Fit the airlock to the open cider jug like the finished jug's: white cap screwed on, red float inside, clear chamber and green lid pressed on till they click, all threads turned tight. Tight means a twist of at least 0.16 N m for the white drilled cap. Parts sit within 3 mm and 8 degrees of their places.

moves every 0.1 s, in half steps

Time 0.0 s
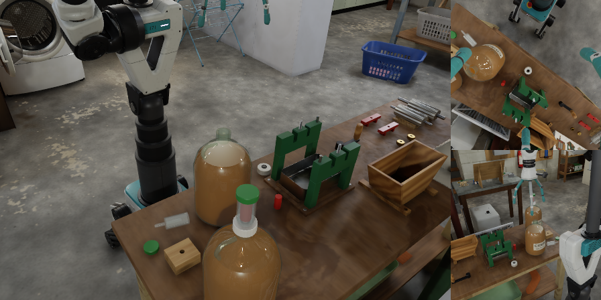C536 R502563487500600500575500566175t500404700i583548700m417548700e420501452

R500498503
R500504508500494500500t500506500i495497500m505497500
R495514515500486500500t500512500i490494500m510494500
R492538527500466500500t500511500i490494500m510494500
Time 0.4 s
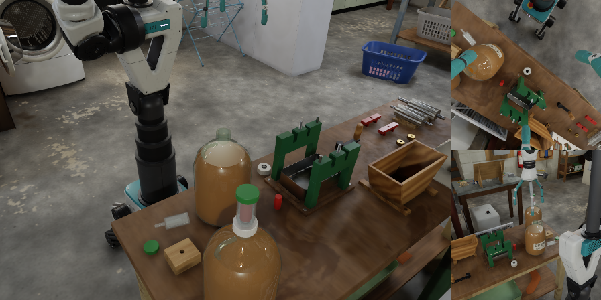C536 R501565488500600500572500570160t500414700i575543700m425543700e420501451

R490566539500440500500t500511500i491495500m509495500
R492588544500414500500t500511500i490495500m510495500
R496600545500396500500t500511500i491495500m509495500
R502602540500386500500t500511500i491495500m509495500
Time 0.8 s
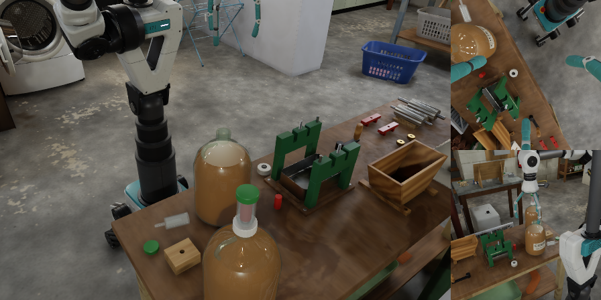C536 R500579494500600500532500595132t500428700i563536700m437536700e425506446

R506598533500382500500t500511500i491494500m509494500
R511594526500382500500t500511500i491494500m509494500e562564455
R516590520500382500500t500511500i490494500m510494500e562568458
R518586516500382500500t500511500i490495500m510495500e560570462
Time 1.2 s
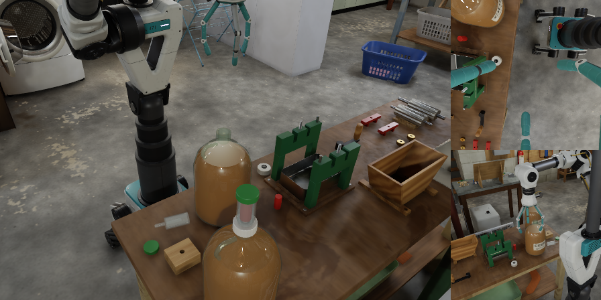C536 R502595498500600500467500594102t500444700i550529700m450529700e435516439

R519582512500382500500t500511500i490495500m510495500e560576462
R521580508500380500500t500512500i490494500m510494500e558578465
R524578505500380500500t500511500i490494500m510494500e555580468
R524576502500380500500t500505499i494496499m506496499e550580472
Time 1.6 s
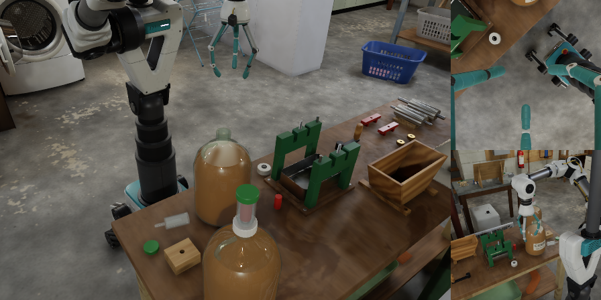C536 R505608498500600500415500553072t500459700i537521700m463522700e445528433

R527576499500382500500t500517497i478488496m522488496e547580474
R528574498500382500500t500501500i498499500m502499500
R530574497499380501500
R530574494498380504500
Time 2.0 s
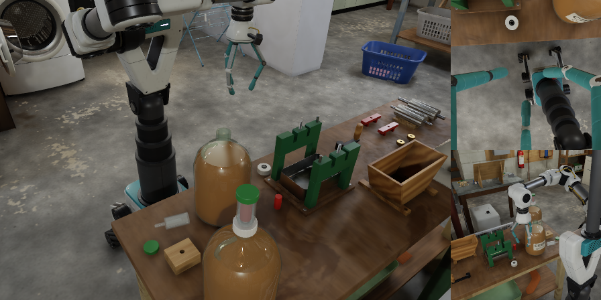C536 R510620497499600499401499489064t500461699i533519699m467519699e453541430

R531574492498380504500
R534574490497382503500
R536574488497382503500e533562499
R537574487494382503500
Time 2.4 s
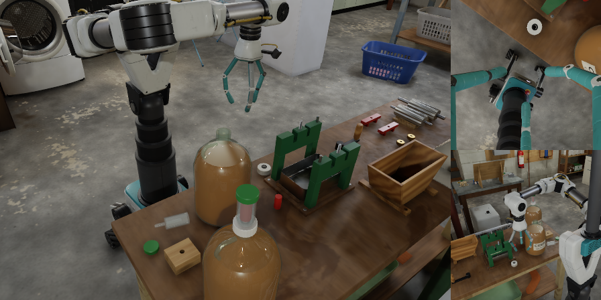C536 R515631496498600498423497436066t500460699i534520699m466520699e460553429

R539576485493380501500
R540580484493380501500
R540584481492380500500
R544590477492382500500
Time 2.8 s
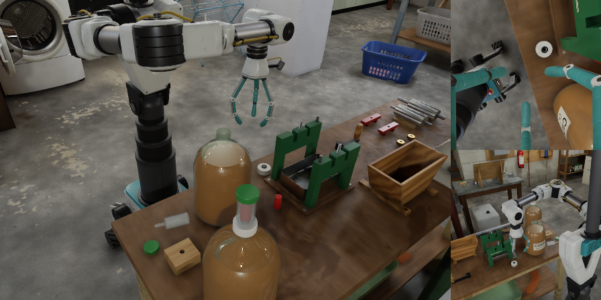C536 R522646492500600492488493401066t500460699i534520699m466520699e464562430

R546598473492384497500
R546604473493394498500
R542608474494412497500
R533594480497438497500
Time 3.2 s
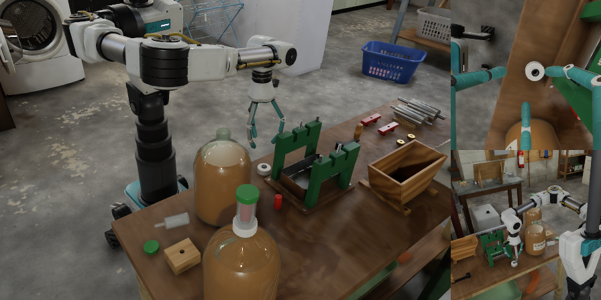C536 R530663487506599491543489410066t500460699i534520699m466520699e466572430

R519572488
R510544493
R504522499499496499500
hold
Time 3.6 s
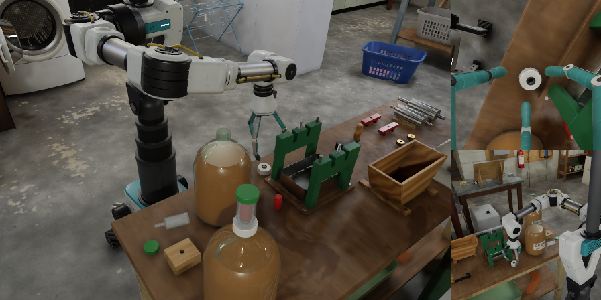C536 R532671485508599491552488415066t500460699i534520699m466520699e467578429

R500500503
hold
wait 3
R501498504
R500496506
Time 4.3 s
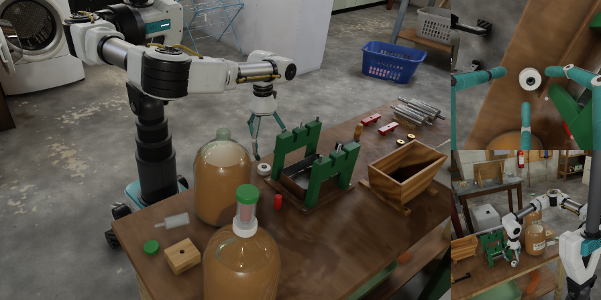C536 R532671485508599491552488415066t500460699i534520699m466520699e467578429

hold
hold
R500498503
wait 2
R503502494t500503500i497498500m503498500
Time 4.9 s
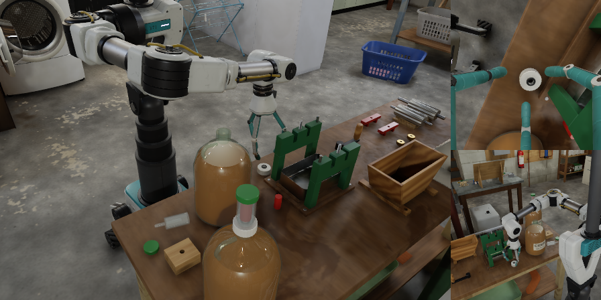C536 R532671486508599491552488415066t500461699i534520699m466520699e467578429

R505506485t500504499i495497499m505497499
R506516472500498500500t500513497i484490496m516490496
R506524469t500503500i497498500m503498500
R505534476t500497502i505503502m495503502
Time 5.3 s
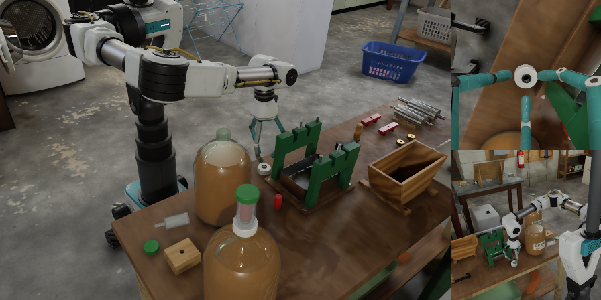C536 R533673482508599491552488416047t500468699i525514698m475514698e465579428

R503542486t500494502i508505502m492505502
R502546496e503520503
R500544500e506520506
R500536503
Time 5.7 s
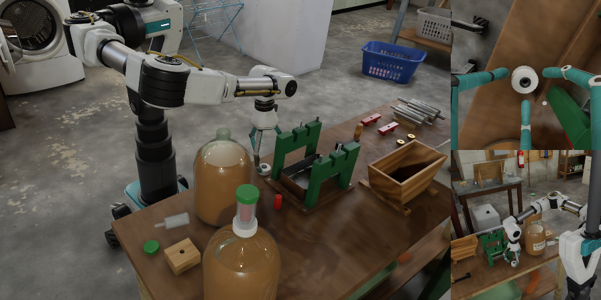C536 R533681480508599491552488416059t500464700i531518699m469518699e465583428

R500528503
R500516503
hold
hold
Rt500503500i498499500m502499500
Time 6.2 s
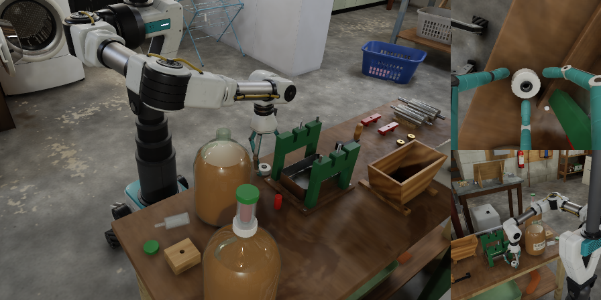C536 R533684480508599491552488416059t500465700i531518699m469518699e466585428

Rt500505500i496498500m504498500
Rt500505500i496498500m504498500
Rt500505500i496498500m504498500
Rt500505500i496498500m504497500
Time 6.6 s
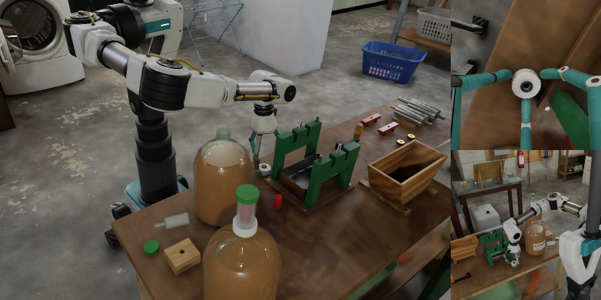C536 R533684480508599491552488416050t500469700i527516699m473516699e466585428

Rt500505500i496498500m504497500
Rt500505500i496497500m504498500
Rt500501500i500499500m501500500
Rt500510497i487492496m513492496
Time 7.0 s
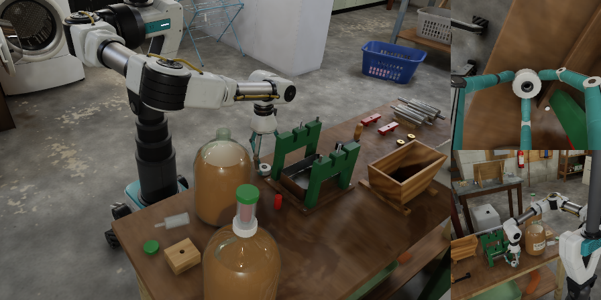C536 R533684480508599491552488416042t500474700i524514700m476514700e466585428

Rt500520493i474485490m526484490
Rt500528490i465480485m535479485
Rt500526491
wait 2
R500486503499498501500
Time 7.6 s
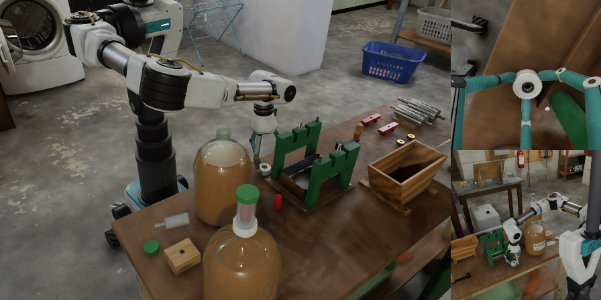C536 R533684480508599491552488416038t500477698i523514699m477513699e466585428

R500470506499492501500
R498438510500482500500
R491408514500468500500
R483376511500454500500
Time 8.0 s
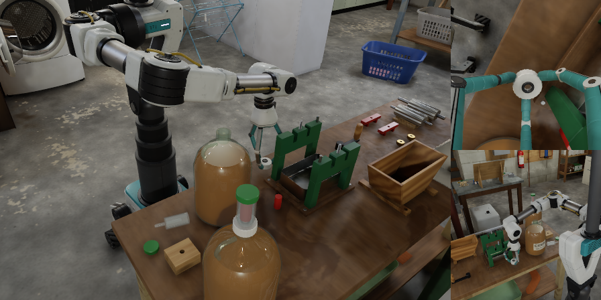C536 R533676481509599492559488420038t500477698i523514699m477513699e465580428

R472356505500442503500
R465348489501442504500
R456346471504448507500
R450352451505464511500t500524492i465481486m535480485
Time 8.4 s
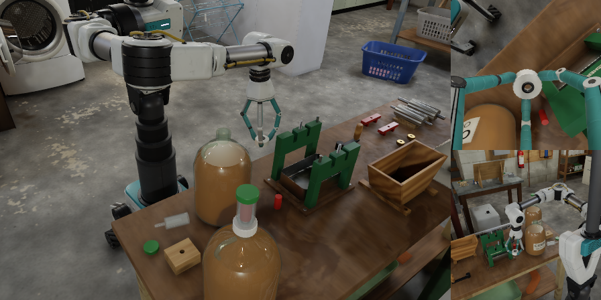C536 R528653480510599495581489442038t500477698i523514699m477513699e457568423

R448356436505478514500
R447364424505490514500
R446370414504496513500
R443380402504500510500e413454469
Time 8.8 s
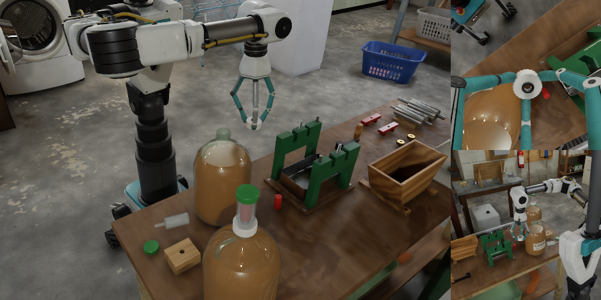C536 R519630468503600499587497450038t500477698i522514699m477514699e445559417

R442386395501500507500
R439392389
R441400385
R440414381
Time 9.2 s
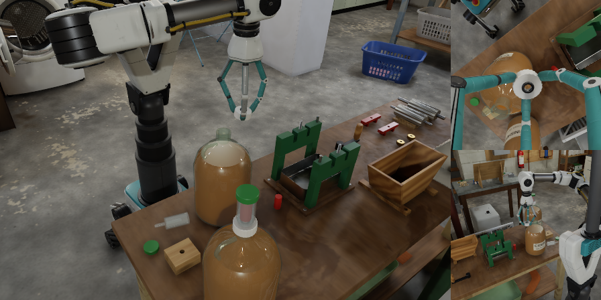C536 R509613450501600500587499450038t500477698i522514699m477514699e429553412

R441430380
R449458394e428496485
R458484413
R473506446i465481485m536481485
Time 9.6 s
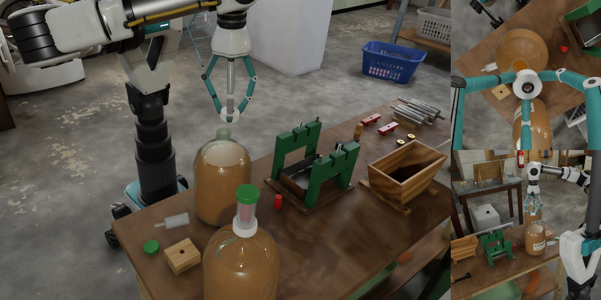C536 R501604433501600500587500450038t500477698i522514699m477514699e417552409

R485516470
R495514489
R499508499499500501500
hold
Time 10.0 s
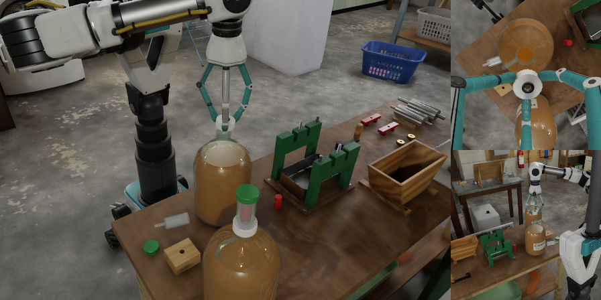C536 R499607427500600500587500450038t500477698i523514699m477514699e414554409

hold
hold
R503502511503500503500
R505508523504500507500
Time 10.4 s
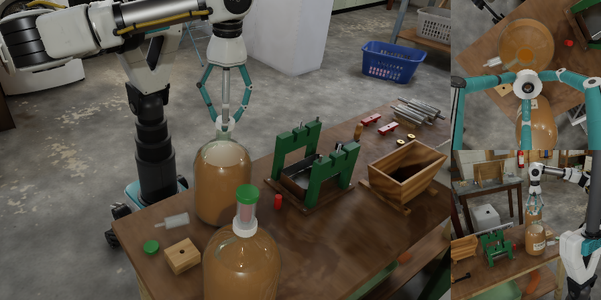C536 R498607428499600500587500450038t500477698i523514699m477514699e415554409

R508518537507500510500
R509526547507500513500
R506532541507500510500
R505534531505500509500
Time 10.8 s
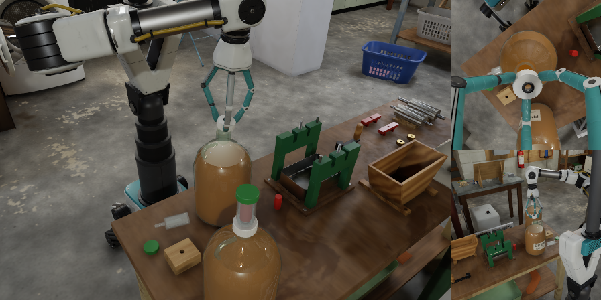C536 R499612434493600504586508450038t500477698i523514699m477514699e420555409

R502528517
R501522510
R498516507500496500500
R497512506501492499500
